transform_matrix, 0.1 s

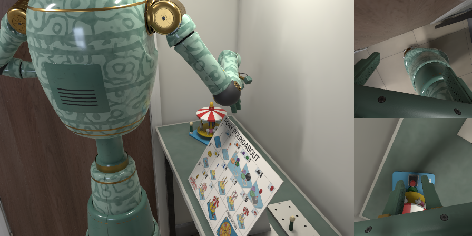R 305 -453 198, -8 -17 -98, -92 40 0, 29. L 235 199 178, 21 -3 -98, -12 -99 0, 110. Base. Camera -1083 -504 866, 87 19 -46, 20 -98 -4
right matrix: -0.392 -0.917 -0.076 0.305 -0.900 0.399 -0.173 -0.453 0.189 0.001 -0.982 0.198; gripper: 0.029
left matrix: 0.971 -0.115 0.210 0.235 -0.112 -0.993 -0.026 0.199 0.212 0.002 -0.977 0.178; gripper: 0.110
base: 0.000 0.000 0.000

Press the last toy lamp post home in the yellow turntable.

right matrix: -0.466 -0.880 -0.088 0.261 -0.867 0.475 -0.153 -0.490 0.176 0.005 -0.984 0.181
left matrix: 0.971 -0.115 0.210 0.235 -0.112 -0.993 -0.025 0.199 0.212 0.001 -0.977 0.177
